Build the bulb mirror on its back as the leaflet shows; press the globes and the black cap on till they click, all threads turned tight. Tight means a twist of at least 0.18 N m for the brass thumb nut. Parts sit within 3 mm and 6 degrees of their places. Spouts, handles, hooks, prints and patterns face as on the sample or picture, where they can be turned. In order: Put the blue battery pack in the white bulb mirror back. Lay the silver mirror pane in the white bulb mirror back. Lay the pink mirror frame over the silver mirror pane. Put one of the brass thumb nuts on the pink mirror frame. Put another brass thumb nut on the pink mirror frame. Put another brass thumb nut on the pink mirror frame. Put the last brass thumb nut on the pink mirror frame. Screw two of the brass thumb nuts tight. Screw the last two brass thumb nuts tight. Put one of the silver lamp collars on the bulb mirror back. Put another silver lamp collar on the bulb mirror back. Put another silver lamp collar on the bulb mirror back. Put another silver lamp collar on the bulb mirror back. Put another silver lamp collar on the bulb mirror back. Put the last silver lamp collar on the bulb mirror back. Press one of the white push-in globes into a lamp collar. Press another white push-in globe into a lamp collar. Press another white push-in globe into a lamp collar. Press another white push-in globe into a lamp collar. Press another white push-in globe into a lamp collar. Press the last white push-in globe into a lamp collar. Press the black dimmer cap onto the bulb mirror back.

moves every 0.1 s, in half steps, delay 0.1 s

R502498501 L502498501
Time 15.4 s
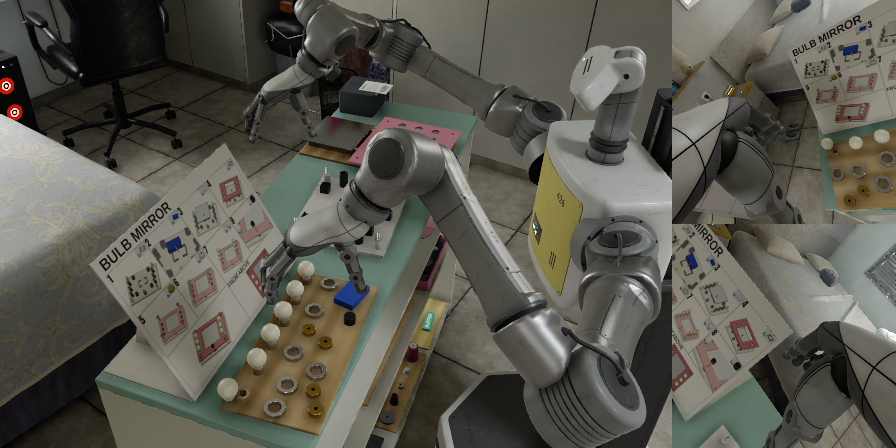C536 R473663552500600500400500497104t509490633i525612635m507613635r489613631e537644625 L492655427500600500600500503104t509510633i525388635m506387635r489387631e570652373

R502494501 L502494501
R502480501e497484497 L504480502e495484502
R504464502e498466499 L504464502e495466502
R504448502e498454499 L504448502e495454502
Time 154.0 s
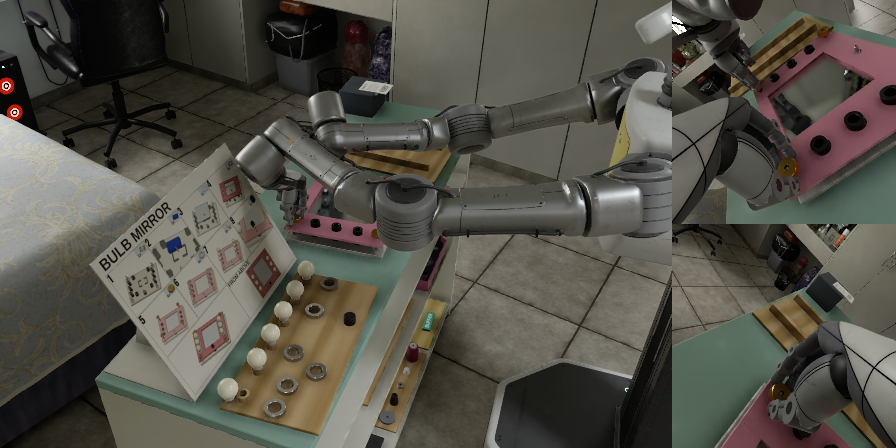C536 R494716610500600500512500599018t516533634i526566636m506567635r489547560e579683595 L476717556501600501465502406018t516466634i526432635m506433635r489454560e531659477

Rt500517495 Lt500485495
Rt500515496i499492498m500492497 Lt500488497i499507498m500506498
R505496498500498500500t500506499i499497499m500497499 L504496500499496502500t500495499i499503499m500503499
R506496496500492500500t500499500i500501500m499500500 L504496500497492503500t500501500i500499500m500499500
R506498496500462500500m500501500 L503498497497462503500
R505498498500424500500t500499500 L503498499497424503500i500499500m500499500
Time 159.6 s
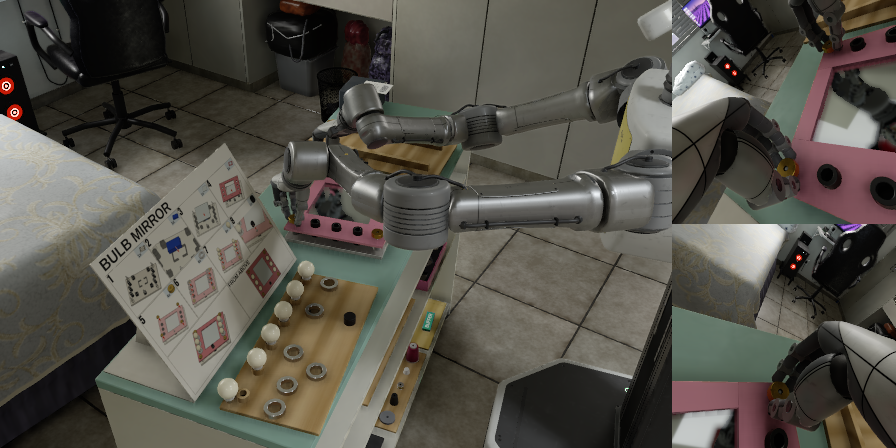C536 R495716610499600499442500581018t516534635i526569636m506568635r489546560e591695619 L477717556500600499537499407018t516466634i526433635m506432635r488454560e532646459

R501496498501588498500t501517494 L496496498500588500500t500484495e495592566
R500496500501600498500t501517495 L497496497499600497500t500484495
R503496499501580498500t501517495 L501496498502580496500t500484495
R509496500503540499500t501518495 L508496501501542498500t500485495i498510497
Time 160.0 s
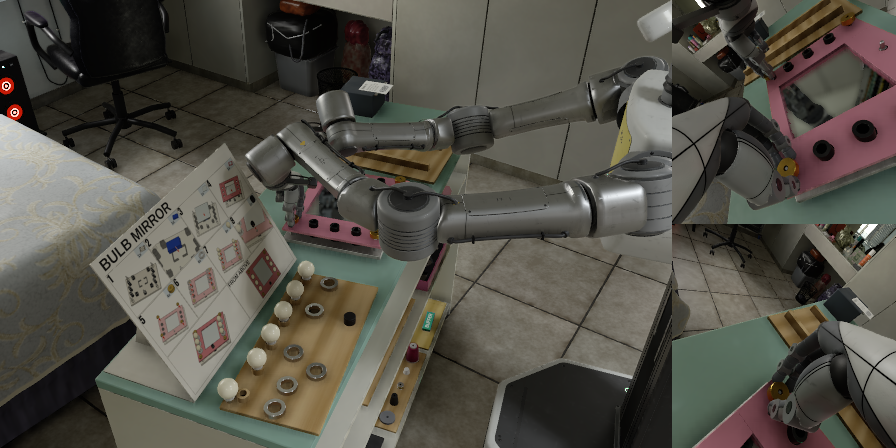C536 R494717610499600499502501600018t516534634i526569636m507567635r489546560e581687601 L475717555500600500474500403018t516466634i526433635m506432635r488454560e531659470

Rt501518495 Lt500485495
R509496500501502498500t501517495 Lt500484496
Rt501517495 Lt500484495i499508498
Rt501517495 Lt499483495
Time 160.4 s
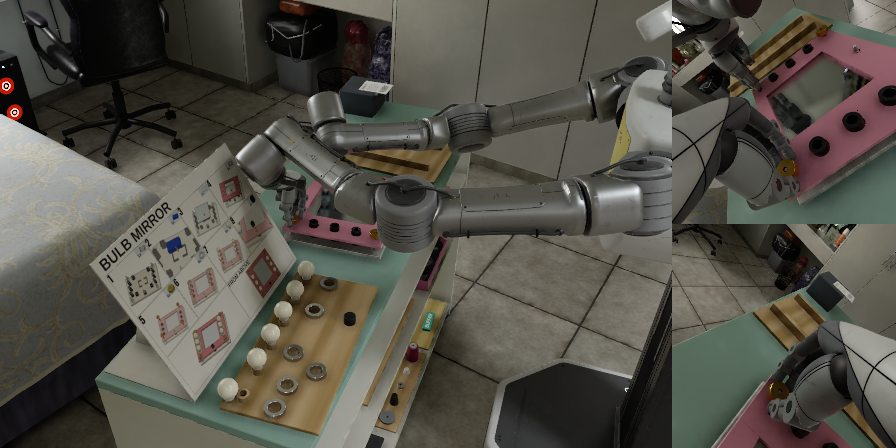C536 R494716610500600500513500599018t516534635i526569636m507567635r489546560e579682595 L476717556500600500465500406018t516467634i525434635m506432635r488454560e531660477

R506496501500500500500t500517495 Lt499483495
Rt500517495 Lt499483495
Rt500517495 Lt499483495
Rt500517494m500494498 Lt499483495
Rt500518494 Lt499483495
R506496501500500500500t500517495 Lt499483495
Rt500517495 Lt499483495
Rt500517495 Lt499483495
Rt500517495 Lt499483495
R506496501500498500500t500511497i499493498m500496498 Lt499489497i499505498m500505498
R508496501500496500500t500503500i500498500m500499500 L506496501500496500500t500497500i500501500m500501500
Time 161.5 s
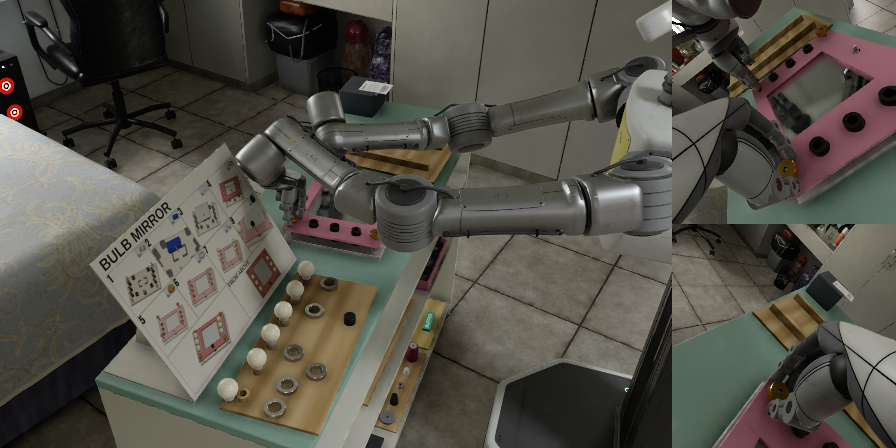C536 R494716610499600500513500599018t516534635i526569636m507568635r489546560e578682595 L476717556500600500465500406018t516467634i526434635m506432635r488454560e531659477

R508496501501482498500t500499500i500501500m500501500 L506496501500482500500t500501500i500499500m500499500
R508496501501446498500 L504496500500446500500
R508496501500414500500t500499500i499501500m500501500 L504498500500414500500t500500499i500499500m500499500
R506498501500404500500t500499500i500501500m500501500e548554594 L505498498500404500500t500501500i500499500m500499500
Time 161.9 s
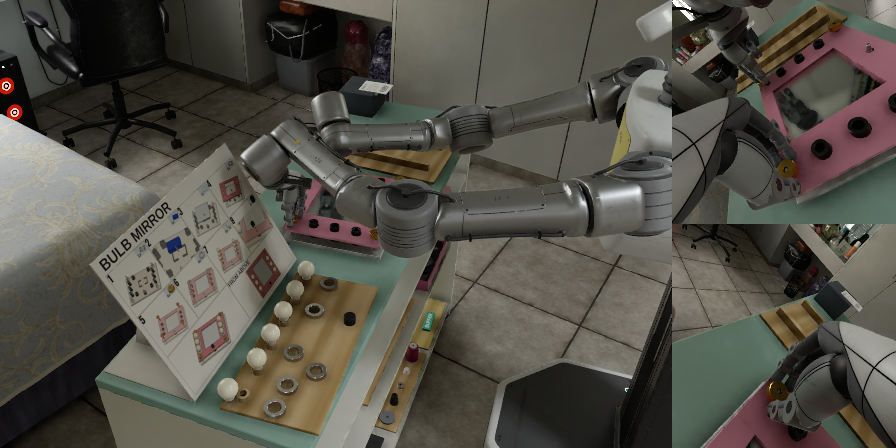C536 R494716610500600500496500600021t515532635i526571636m507569635r489546560e581686600 L476717556500600499481499402021t515469635i526432636m506431635r488454560e531659471

R504498500500406500500t499497500i500503500m500504500 L506498501502408501500t499503500i500497500m500497500
R502500501498408499500i500503499 L505498502504408502500i499496500m500498499e504504467
R504500502498406499500m500502500 L505500502504406502500
R504498502497402501500 L504500502502402501500i500499500
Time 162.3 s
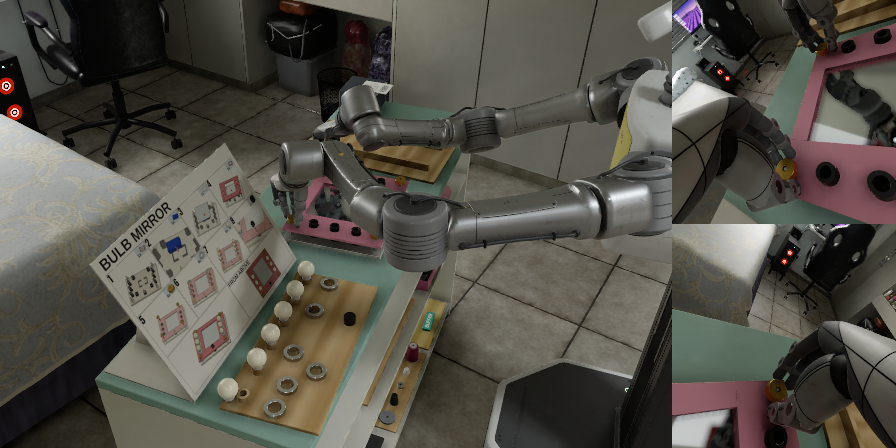C536 R495716610501600501434500575027t515530635i526574636m507572635r489546560e591696618 L476716555501600499546499411027t515471634i526429636m506427636r488454560e532656457

R504496502497400501500t500499500i500499500r500500501e541492574 L503498503501400503500
R504496502497398501500 L503498503501396503500i500501500m500501500
R502498501497396501500 L503498503499396502500
R502498501497396501500 L502498501499394502500
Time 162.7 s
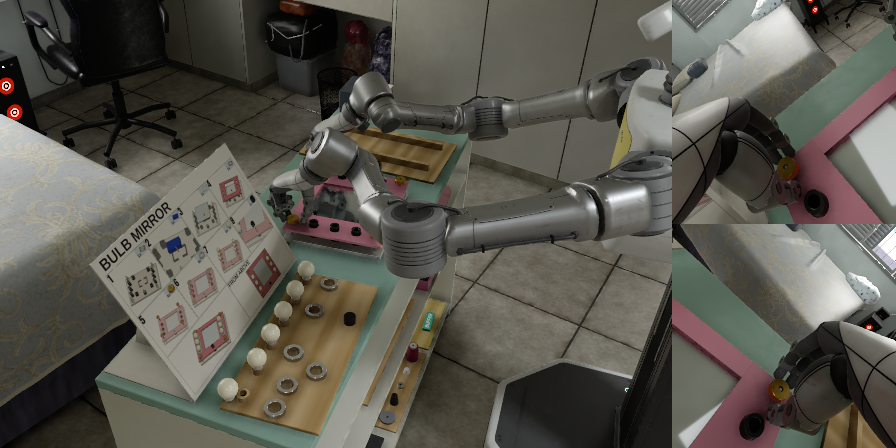C536 R495716610501600502403501523029t515529635i526575635m507573635r489546561e599695633 L476716556501600500589499454028t515471634i526428636m506427635r488454560e532661461

R502496501496396500500i500498500 L502498501499394502500e499512600
R502494501496396498500i500499500m500498499 L502498501497394501500
R501494498498396499500 L502496501497396501500i500501499m500501500e510506619
R502494496497404501500m500497499 L504498500497406501500
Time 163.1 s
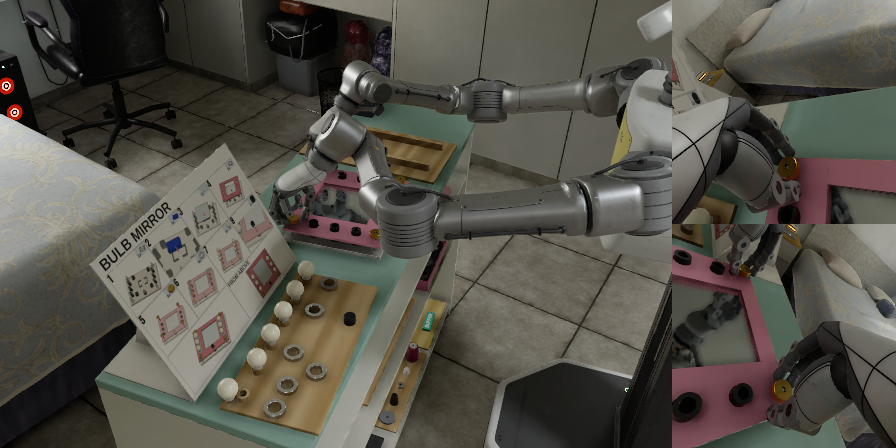C536 R495717611501600501418502443029t515529635i526574636m507574636r489546561e598686639 L476716556500600501593499536028t515472634i525428636m506427635r488454560e531664480

R502494496497418501500 L504498500497418501500e518490602
R503494499498428499500 L505500498498426499500e517468593
R505494498500452500500 L504496500498450499500
R506496496 L504494500499478502500i500501501
